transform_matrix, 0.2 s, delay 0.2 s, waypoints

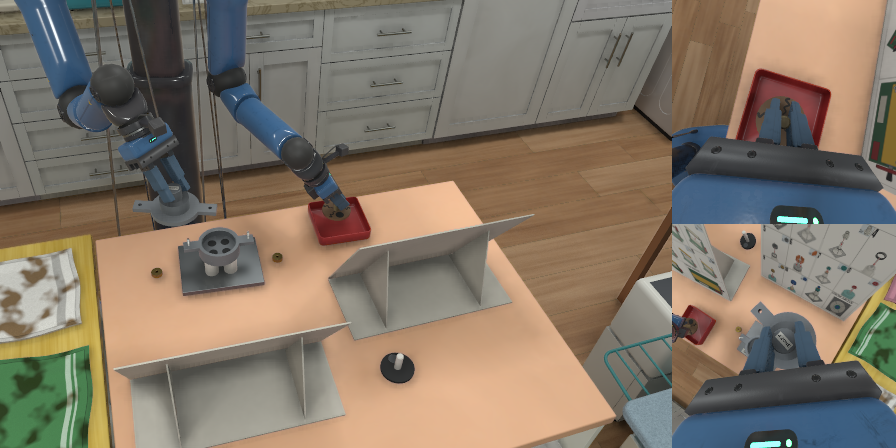R 534 106 1205, 36 44 -82, 78 -63 0, 31. L 274 479 937, -16 54 -82, 96 29 0, 14. Base. Camera 1489 264 2040, -71 12 -69, 10 99 8
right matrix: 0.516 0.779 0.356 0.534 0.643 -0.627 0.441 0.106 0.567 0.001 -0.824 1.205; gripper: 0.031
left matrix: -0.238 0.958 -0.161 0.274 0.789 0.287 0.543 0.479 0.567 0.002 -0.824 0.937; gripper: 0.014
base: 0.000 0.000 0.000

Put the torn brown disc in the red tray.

right matrix: 0.511 0.782 0.358 0.535 0.644 -0.624 0.443 0.105 0.570 0.004 -0.822 1.206; gripper: 0.000
left matrix: -0.226 0.962 -0.151 0.274 0.795 0.271 0.542 0.479 0.563 0.002 -0.827 0.901; gripper: 0.000
